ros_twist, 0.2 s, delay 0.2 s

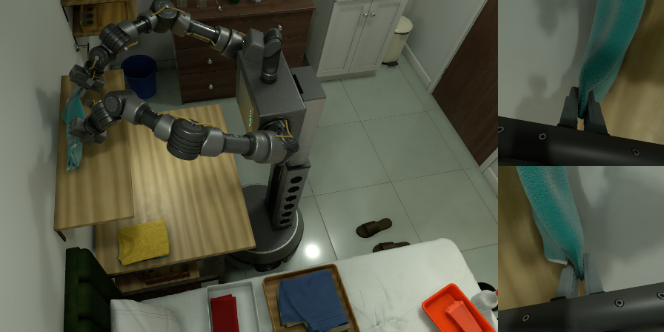R 766 -110 1326, 68 15 -72, 73 1 69, 10. L 765 107 1327, 68 -16 -72, -73 -1 -69, 9. Base. Camera 435 1045 2429, -17 -54 -82, -97 24 5

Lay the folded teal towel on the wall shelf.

right_twist: {linear: {x: -0.058, y: -0.002, z: -0.046}, angular: {x: 0.00, y: -0.08, z: 0.01}}
right_gripper: {position: 0.006}
left_twist: {linear: {x: -0.057, y: 0.000, z: -0.048}, angular: {x: -0.01, y: -0.06, z: 0.03}}
left_gripper: {position: 0.002}
cmd_vel: {linear: {x: 0.000, y: 0.000}, angular: {z: 0.00}}
